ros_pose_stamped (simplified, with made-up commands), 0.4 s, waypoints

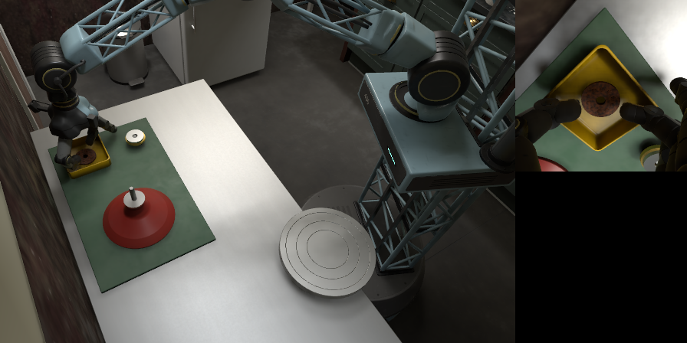R 941 -23 36, 2 0 -100, -38 -92 -1, 45, tips 0 -36 158, 30 95 176, 0 32 160, -30 104 173. Camera 649 718 892, -15 -59 -79, -99 14 8
pose: {position: {x: 0.9412, y: -0.0232, z: 0.0365}, orientation: {x: -0.981, y: 0.194, z: -0.012, w: 0.003}}
gripper: {position: 0.0448}
thumb: {thumb_x: 0.0000, thumb_y: -0.0356, thumb_z: 0.1580}
index: {index_x: 0.0303, index_y: 0.0950, index_z: 0.1760}
middle: {middle_x: 0.0000, middle_y: 0.0325, middle_z: 0.1602}
ring: {ring_x: -0.0303, ring_y: 0.1040, ring_z: 0.1729}

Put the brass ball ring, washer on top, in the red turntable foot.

pose: {position: {x: 0.9099, y: -0.0353, z: 0.0735}, orientation: {x: -0.989, y: 0.148, z: -0.012, w: 0.003}}
gripper: {position: 0.0491}
thumb: {thumb_x: 0.0000, thumb_y: -0.0384, thumb_z: 0.1591}
index: {index_x: 0.0303, index_y: 0.1204, index_z: 0.1610}
middle: {middle_x: 0.0000, middle_y: 0.0349, middle_z: 0.1612}
ring: {ring_x: -0.0303, ring_y: 0.1218, ring_z: 0.1597}
